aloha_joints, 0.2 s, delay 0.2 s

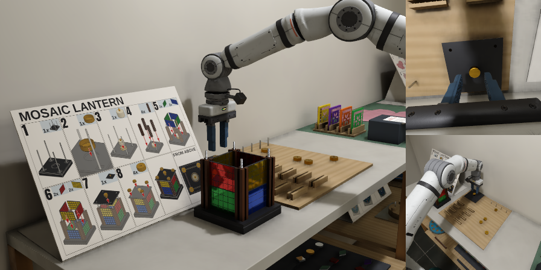R joints -5 61 53 0 66 13, 781 62 82, 1 0 -100, 14 99 0, 40. Torso joints 544. Camera 119 1107 423, 55 -80 -24, -83 -56 -2
[-0.087, 1.073, 0.918, -0.004, 1.145, 0.231, 0.36, 0.544]

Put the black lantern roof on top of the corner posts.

[-0.090, 1.113, 0.927, -0.004, 1.096, 0.234, 0.36, 0.544]
